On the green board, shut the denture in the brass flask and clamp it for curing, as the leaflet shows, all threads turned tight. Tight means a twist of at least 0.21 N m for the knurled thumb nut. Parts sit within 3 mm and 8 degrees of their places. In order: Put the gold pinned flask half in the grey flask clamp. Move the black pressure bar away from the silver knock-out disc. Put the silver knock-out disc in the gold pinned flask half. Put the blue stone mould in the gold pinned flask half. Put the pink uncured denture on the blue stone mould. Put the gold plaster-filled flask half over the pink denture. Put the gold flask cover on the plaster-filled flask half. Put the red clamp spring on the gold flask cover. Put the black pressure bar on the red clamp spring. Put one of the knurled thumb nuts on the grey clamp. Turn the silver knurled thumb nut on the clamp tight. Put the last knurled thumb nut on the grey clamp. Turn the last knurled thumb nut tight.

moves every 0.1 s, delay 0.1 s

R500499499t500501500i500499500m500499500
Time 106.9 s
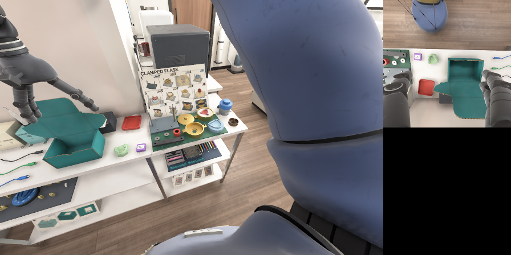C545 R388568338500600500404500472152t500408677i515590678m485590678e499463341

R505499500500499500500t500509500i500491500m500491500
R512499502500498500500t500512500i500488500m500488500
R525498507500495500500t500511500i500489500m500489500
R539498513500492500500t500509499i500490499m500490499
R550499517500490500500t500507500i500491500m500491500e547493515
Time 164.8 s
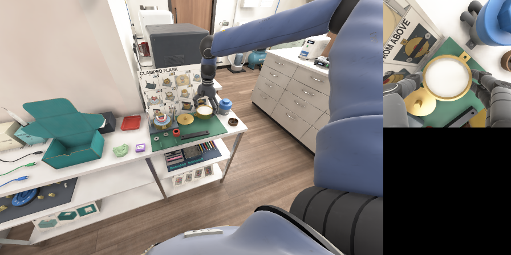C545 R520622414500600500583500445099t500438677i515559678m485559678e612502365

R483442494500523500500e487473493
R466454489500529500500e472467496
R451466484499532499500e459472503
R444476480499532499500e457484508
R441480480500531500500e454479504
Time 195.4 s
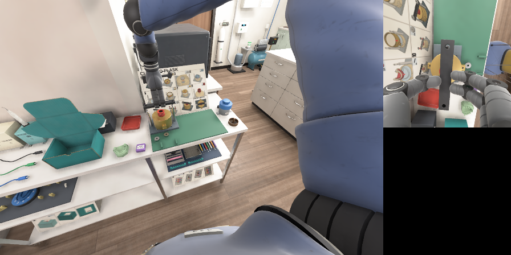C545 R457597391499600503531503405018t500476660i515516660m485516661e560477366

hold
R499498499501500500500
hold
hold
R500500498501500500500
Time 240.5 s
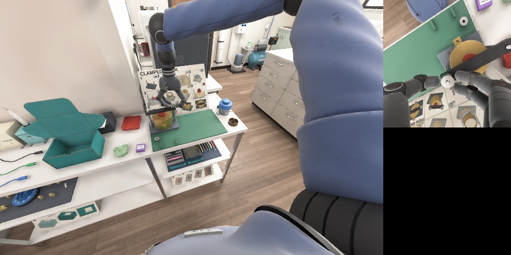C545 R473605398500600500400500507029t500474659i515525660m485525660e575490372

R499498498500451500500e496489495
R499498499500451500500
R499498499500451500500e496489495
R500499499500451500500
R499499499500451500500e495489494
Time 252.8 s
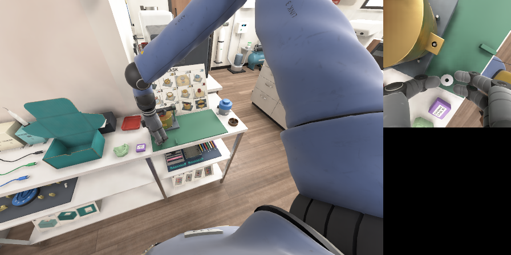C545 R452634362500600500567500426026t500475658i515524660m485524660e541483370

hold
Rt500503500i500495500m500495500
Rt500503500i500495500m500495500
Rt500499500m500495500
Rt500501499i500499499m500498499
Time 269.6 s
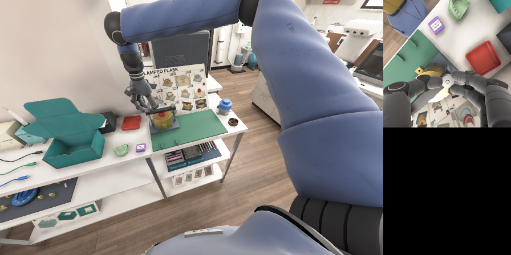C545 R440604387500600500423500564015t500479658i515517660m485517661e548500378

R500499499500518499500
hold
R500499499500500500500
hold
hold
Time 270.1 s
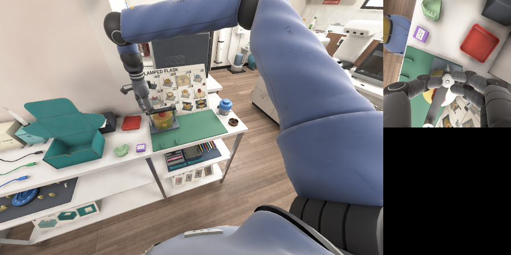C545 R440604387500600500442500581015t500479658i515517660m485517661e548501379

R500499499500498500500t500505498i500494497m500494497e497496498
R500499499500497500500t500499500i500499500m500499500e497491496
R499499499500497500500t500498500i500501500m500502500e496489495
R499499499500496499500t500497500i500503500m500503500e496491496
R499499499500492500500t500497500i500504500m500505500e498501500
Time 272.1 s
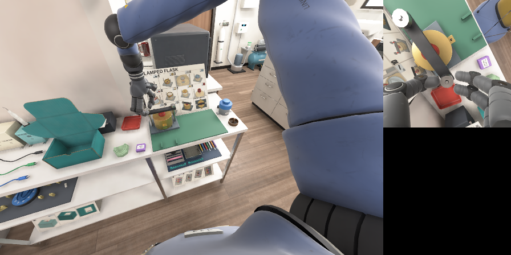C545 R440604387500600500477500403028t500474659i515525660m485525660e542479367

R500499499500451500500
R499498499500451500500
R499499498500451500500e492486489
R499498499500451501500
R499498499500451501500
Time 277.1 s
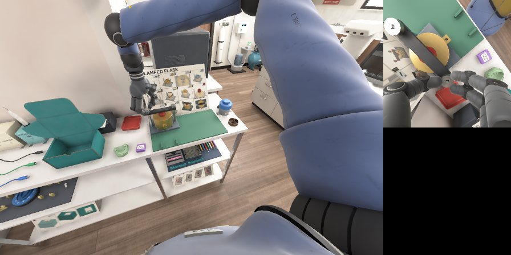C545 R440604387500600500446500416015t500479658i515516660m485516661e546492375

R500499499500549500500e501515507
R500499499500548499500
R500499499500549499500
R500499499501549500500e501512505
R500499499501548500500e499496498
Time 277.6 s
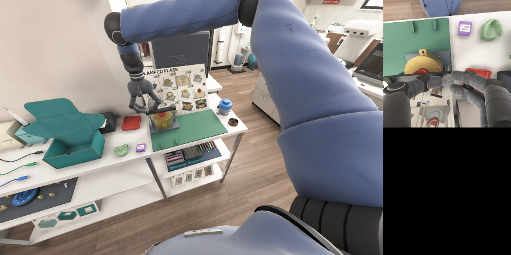C545 R440604387500600499400500491015t500479658i515516660m485517661e547500378

R500499499500545500500e498494497
R500499499500545499500
R500499499500546500500e500511505
R500499499500537500500
R500499499500518500500
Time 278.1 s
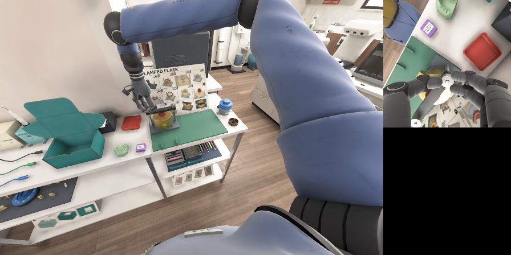C545 R440605387500600500435500576015t500479658i515517660m485517661e548502379

hold
R500499499500500499500t500510496i500489494m500489494
hold
hold
R500499499500498500500t500505498i500494497m500494497e500496498
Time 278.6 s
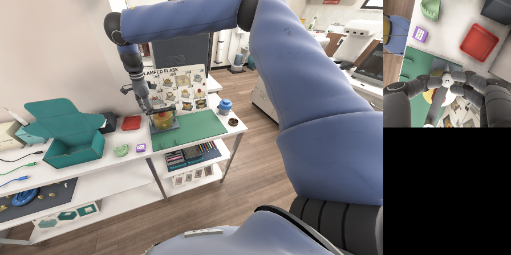C545 R440605387500600500443500582015t500479658i515516660m485516661e547502379

R500499499500497500500t500500499i500500501m500500501e499491496
R500499499500497500500t500499500i500502500m500502500e498489495
R500499499500496500500t500497500i500503500m500503500e498491496
R500499499500492500500t500496500i500504500m500505500e499500500
R500499499500487500500t500494501i500507500m500508500
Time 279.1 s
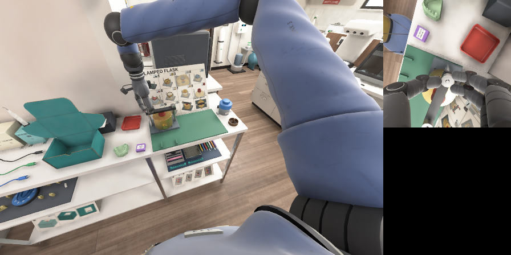C545 R440604387500600500439500579018t500477658i515518660m485518661e547497377

R499500499500473500500t500497500m500506500
R498498498500458500500t500499500m500503499
R499498498500452500500
R499499499500451500500t500501500i500500499e497488494
R499499499500451500500
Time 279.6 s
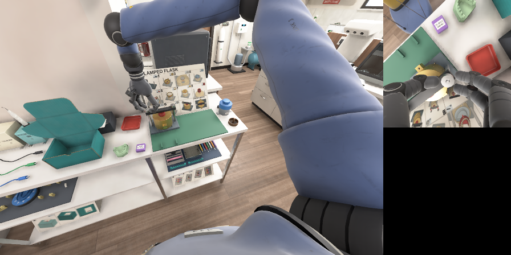C545 R440604387500600500406500533029t500473658i515525661m485524660e546495376

R500498498500451500500
R500499498500451500500e497487494
R499499499501451500500
R499498499501450500500
R499499498500450500500e496487492
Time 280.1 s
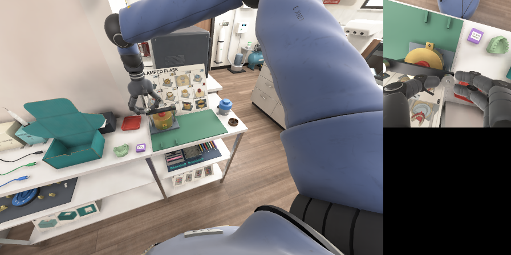C545 R440605387500600500422500437028t500474658i515524660m485524660e544486371

R500499499500451500500
R499498499500452500500
R499498499500451500500e494486491
R499499499500451500500
R499498498500451500500
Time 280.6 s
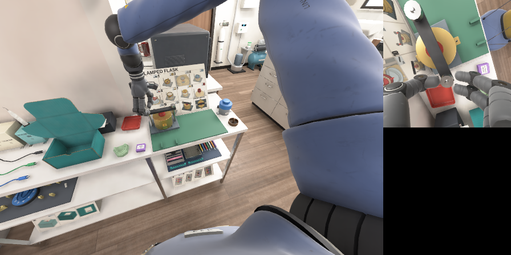C545 R440605387500600500495500400028t500474658i515524660m485524660e542479367

R499499498500451500500e493486490
R500499499500451500500
R499498499500452500500e492486489
R499498499500451501500
R500499499500451501500e492486488
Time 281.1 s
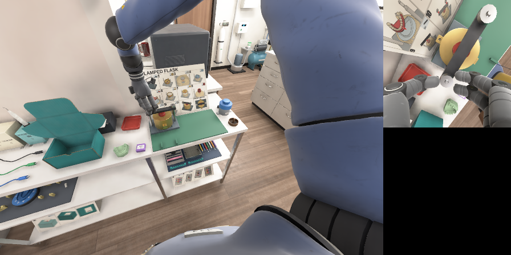C545 R440605387501600499577499436028t500474659i515524660m485524660e538470361

R500499499500451500500
R499498498501451500500
R499498498501451500500
R500499498500451500500e488487486
R500499499500451500500
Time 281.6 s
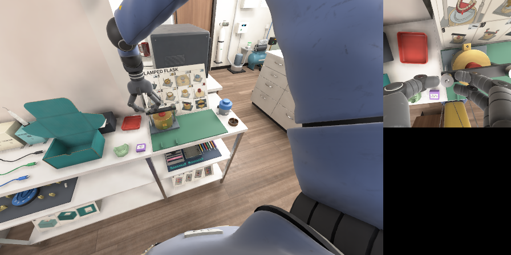C545 R440605387500600500597500523028t500474659i515525660m485524660e532462353

R499498499500451500500
R499498499500451501500e487489486
R499499499500452501500
R500498499500452500500
R500499499500454500500
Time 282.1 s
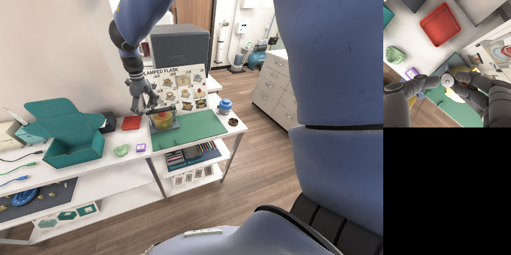C545 R440605387500600500540500591028t500474659i515525660m485524660e526454344

R499499499500471500500
R499499498500490500500
hold
hold
R500499499500502500500t500504500i500496500m500496500
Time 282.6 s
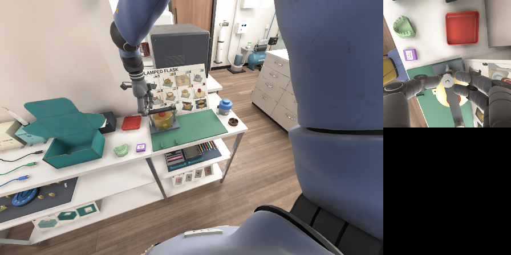C545 R440605387500600500497500600028t500474659i515525660m485524660e522451340

Rt500505500m500495500e503506508
R499499499500503500500i500496500m500495500
R499499499500503500500t500504500i500496500m500495500
R499499499500504500500t500498500i500496500m500495500
R499499499500505500500i500496501m500495500
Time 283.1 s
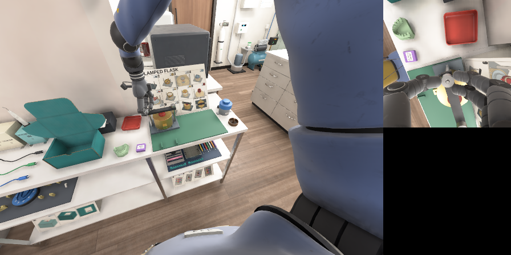C545 R440605387500600499501501600020t500478659i515520660m485519660e523453342

R499500499500510500500i500496501m500500499
R499500499500518500500i500495500m500501500
R499499498500531500500t500504499i500499499m500498499
R500499498500542499500t500508497i500496497m500493498
R500499498500548499500t500512494i500493495m500489495
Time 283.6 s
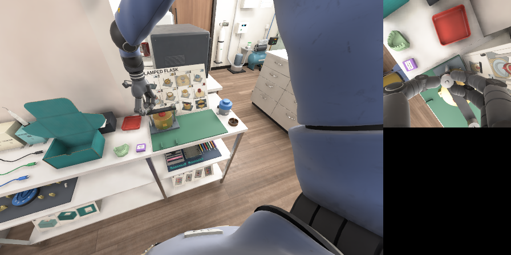C545 R440605387500600499531501595018t500476659i515515660m485518660e527455345

R500499498501548500500t500512494i500491495m500489495e511515516
R500498499501549500500t500512495i500490495m500489495
R500498499500549500500
R500498498500549500500
R500498498500548500500e508515515
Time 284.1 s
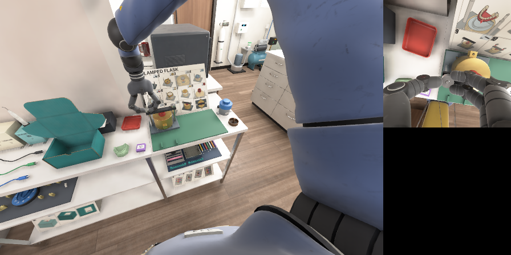C545 R440605387500600500594500534014t500479658i515515660m485515660e534463354

R500498498500548499500
R500498498500548499500
R500499498500548500500e508518514
R500498498500548500500
R500498498500549499500
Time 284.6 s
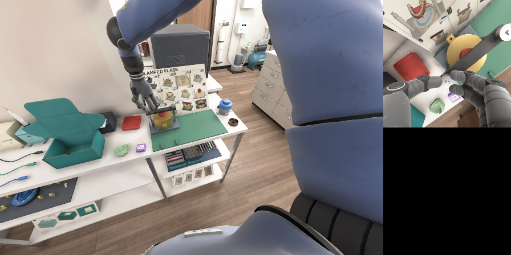C545 R440605387500600500585500447014t500479658i515515660m485515660e539471361

R500498498500548499500e504517512
R500498498500549500500
R500498498500548500500e505517511
R500498498500548499500
R500498498500549499500e502516509
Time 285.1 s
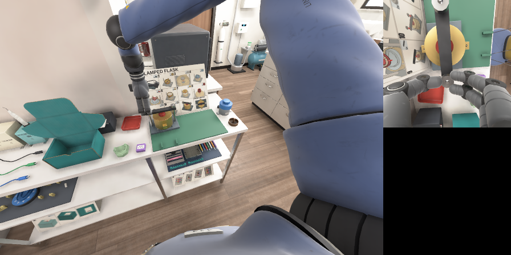C545 R440605387500600500501500400014t500479658i515515660m485515660e543481368

R500498498500549500500
R500498498500548500500
R500498498500548500500e502515509
R500498498500548500500
R499498498500549500500
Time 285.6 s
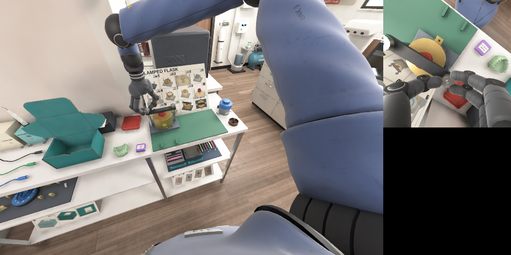C545 R440605387500600500427500431014t500479658i515515660m485515661e545488372

R499498498500548500500e501515507
R499498498500548500500
R499498499500548500500e501515507
R499498499500549500500
R500498499500549500500e502514506
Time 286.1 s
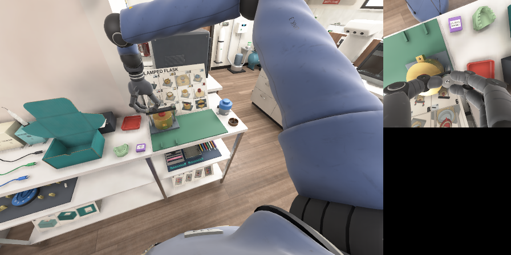C545 R440605387500600500403500525013t500479658i515515661m485516661e546497377

R500498499500548500500m500488493
R500498499500545500500e502512505
R500498499500528500500
R500498499500511500500
hold
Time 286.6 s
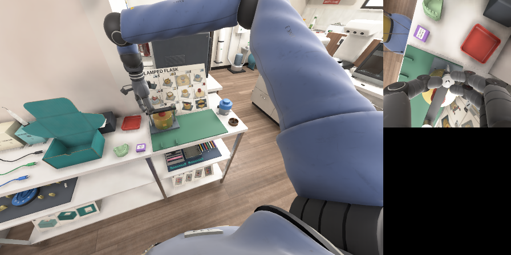C545 R440605386501600500442501581013t500479658i515515660m485515661e547501378

hold
R500498499501498501500t500508496i500493496m500491495e501497499
R500498499501497501500t500503499i500497499m500497499e500490496
R500498499500496500500t500499500i500501500m500501500e498489495
R500498499500495500500t500498500i500502500m500502500e498492496
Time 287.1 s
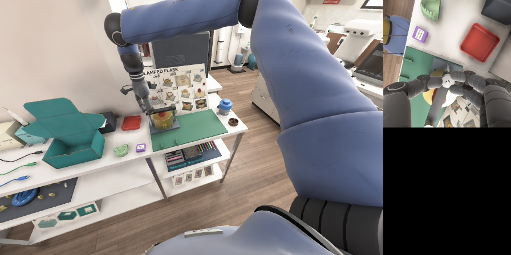C545 R440605386500600500442500581014t500479659i515516661m485516661e546497377

R500499500500492500500t500497500i500503500m500503500e501501501
R500499500500487500500t500496500i500504499m500504499
R499499499500473500500t500494500i500508499m500509499
R499499498500459500500t500496500i500508499m500506499
R499498498500453500500t500499500i500505500m500504500e498490495
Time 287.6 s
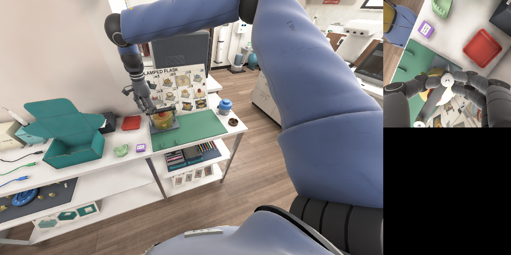C545 R440605387500600500424500565024t500474659i515521660m485521660e546497377

R499498498500452500500t500501500i500501500
R499498499500452500500i500499500e497488494
R499499499500452500500t500501500
R500499499500452500500e497487493
R499499498500451500500
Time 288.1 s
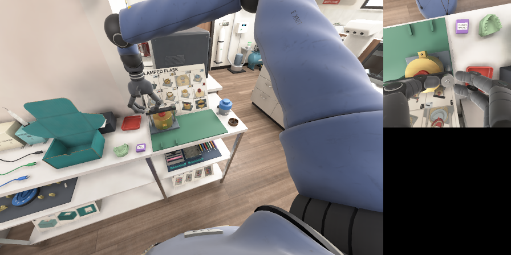C545 R440605387500600500404500472029t500474658i515525660m485525660e544488372

R499498498500452500500e496487493
R499498499500452500500
R499499499500452500500e496487492
R500499499500452500500
R499498498500452500500e495486491
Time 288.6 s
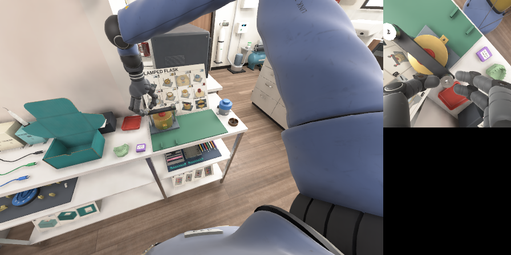C545 R440605387501600500463500407029t500474658i515525660m485525660e542480368

R499498498500452501500
R499499499500452501500e494486490
R500499499500452500500
R499498499501452500500
R499498498500452500500
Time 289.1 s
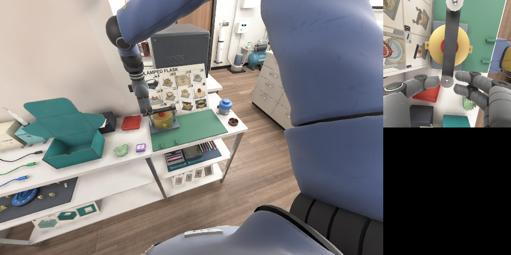C545 R440605387500600500551499414029t500474658i515525660m485525660e538471362

R500499499500452500500e491486489
R499499499500452501500
R499498498500452500500
R500499498500452500500e489487486
R499498499500452500500
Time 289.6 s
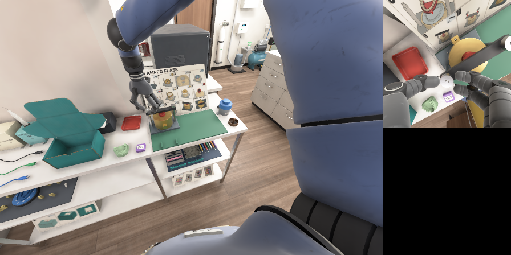C545 R440605387500600499598499478029t500474658i515525660m485525660e534465356

R499498499500452501500
R499498499500452501500e489487487
R500499499500452500500
R499498499501452500500
R499499499500452500500
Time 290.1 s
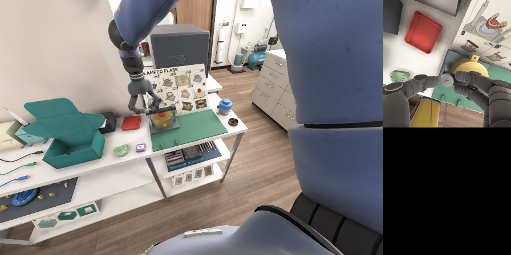C545 R440605387501600500571500570028t500474658i515525660m485525660e526456346

R500499499500452500500e485490485
R500499499500456501500
R499498498500472501500
R500499498500490500500
hold
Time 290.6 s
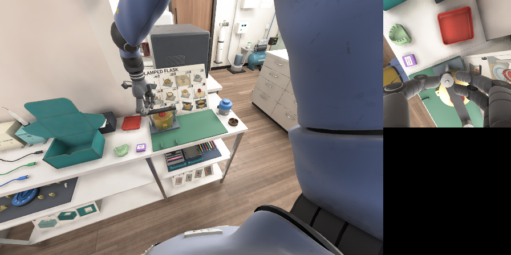C545 R440605387500600500509500600028t500474658i515525660m485525660e521451340

hold
R499499499500501500500t500504500i500496500m500496500
R499499499500502500500t500505500i500495500m500495500e504507508
R499499499500503500500i500495500m500495500e508509512
R499499499500503500500t500503500i500495500m500495500e507509512
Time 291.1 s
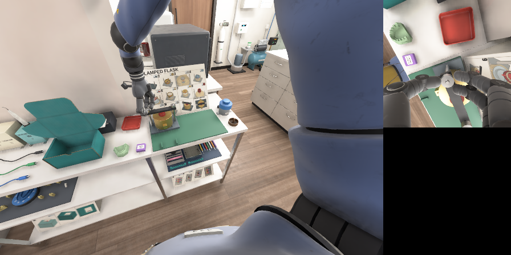C545 R440605387500600500510500599022t500477659i515521660m485521660e522452341

R499499499500504500500t500498500i500495500m500495500e506509512
R499499499501505500500i500495500m500495500e507510513
R500500499501510500500i500495500m500499500e511514517
R499500498500518500500t500504499i500499499m500499499e516522524
R499500498500531499500t500509497i500496497m500495497e524535537
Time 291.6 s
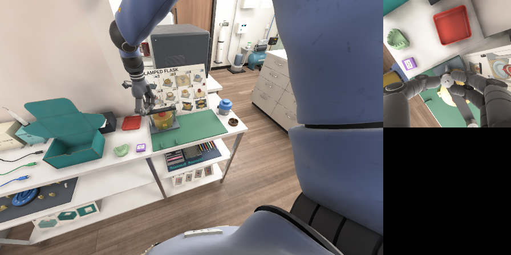C545 R440605387500600500524500597018t500476659i515516660m485517661e528456347

R500499498500542499500t500513494i500492495m500491495
R500499499500547500500t500512494i500490495m500489495
R500499498500549500500t500513494i500489495m500489495
R500499498500549500500
R500499498500548499500
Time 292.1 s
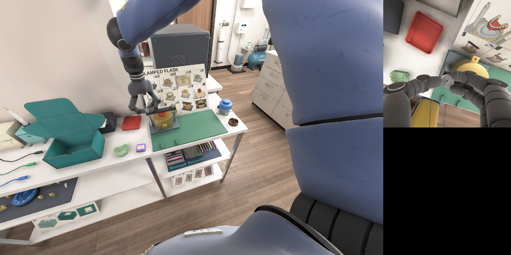C545 R440605387500600500590500543015t500479658i515516660m485516660e539471362

R500499498499548500500
R500499498500548500500
R501499498500548500500e505517511
R500499498500548500500
R500499498500548500500
